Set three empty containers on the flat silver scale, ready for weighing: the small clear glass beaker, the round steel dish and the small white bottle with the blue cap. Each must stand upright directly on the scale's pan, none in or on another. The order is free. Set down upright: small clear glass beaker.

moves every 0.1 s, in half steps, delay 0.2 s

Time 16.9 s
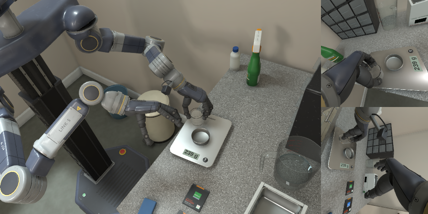C548 R472664367538577449588487545090t515495625i521599626m503599625r488599622l473596607e381649325 L500700407496597475401500512045t516485625i521425626m504423625r488431622l472429609e459680495

Lt500510500i500488500m500489500r500484500l500483500
Lt499511500i500487500m500489500r500482500l501484500
Lt499504500i500496500m500497500r500492500
Lt500495500i500504500m500505500r500502500l500501500
Ll499502500
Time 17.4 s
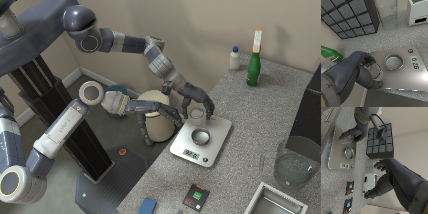C548 R472664367538577449588487545090t515495625i521599626m503599625r488599622l473596607e381649325 L500700407497597475401500512069t515496625i521412626m504411626r488412622l472410609e459680495

Ll500502500
Li500501499l500499499
hold
Lt500502500i500498500m500498500r500498500l500500499
L500480507t499508499i500492500m500493499r500493500l500493498
L502452518t500504500i500498500m500497500r500498500l499491498
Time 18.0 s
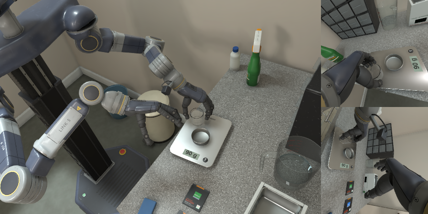C548 R472664367538577449588487545090t515495625i521599626m503599625r488599622l473596607e381649325 L500700407497597475401500512057t516490625i521417625m504417626r488416622l474417611e459680495

L513440539499494498500t500501500i499500500l499494498
L529444567500486500500t500498500m500502500l499498499e502474532
L541456586500480500500e494476539
L547466591500478500500e488484541
L549472592500476500500e486488537
